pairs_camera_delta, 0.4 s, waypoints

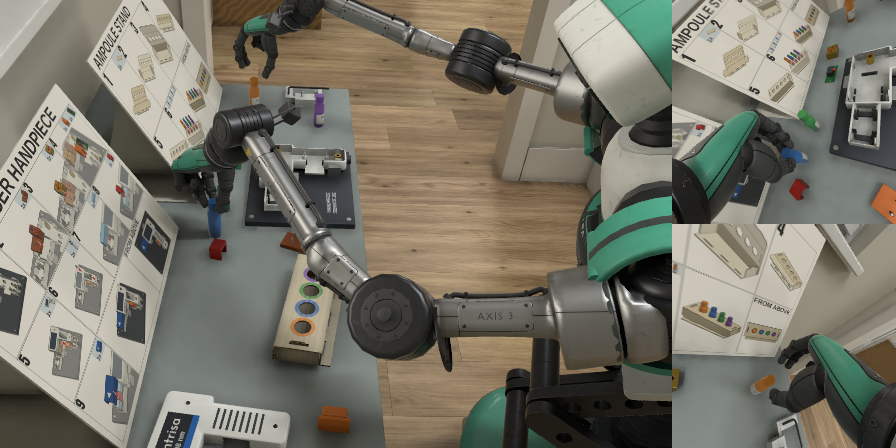R -170 -332 1388, -19 71 68, -83 -49 28, 40, tips 15 19 125, 24 74 125, 6 75 126, -10 41 66, -21 39 60. L -199 -37 1063, -6 77 63, 71 48 -52, 13, tips 15 -30 124, 24 -57 126, 6 -58 126, -10 -40 67, -21 -39 60. Base. Camera 723, 6 -78 -63

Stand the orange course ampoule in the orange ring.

R: position x=+0 y=+0 z=+0 thumb thumb_x=+0 thumb_y=+0 thumb_z=+0 index index_x=+0 index_y=+0 index_z=+0 middle middle_x=+0 middle_y=+0 middle_z=+0 ring ring_x=+0 ring_y=+0 ring_z=+0 little little_x=+0 little_y=+0 little_z=+0 | L: position x=+0 y=-6 z=-5 grip=-13 thumb thumb_x=+1 thumb_y=-12 thumb_z=-3 index index_x=-1 index_y=+6 index_z=-2 middle middle_x=+0 middle_y=+4 middle_z=-2 ring ring_x=+0 ring_y=+0 ring_z=-5 little little_x=+1 little_y=-1 little_z=-4 | base forward=+0 left=+0 turn_left=+0.0
